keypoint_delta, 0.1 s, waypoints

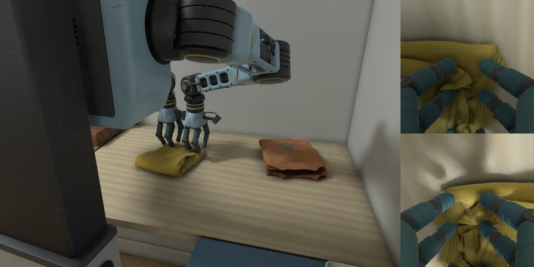R -20 429 934, 2 100 3, -48 4 -88, 24, tips 18 -20 131, 19 20 131, -19 20 131, -19 -20 131. L -116 428 988, 2 100 4, 47 -4 88, 23, tips 18 20 131, 19 -20 131, -19 -20 131, -19 20 131. Base. Camera 465, -1 38 93, 100 2 0

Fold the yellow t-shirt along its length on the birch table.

R504500508497500496501500504t500500500i500500500m500500500r500499500 L504501508502500504498500496t500500500i500500500m500498500r500501500 B500500500
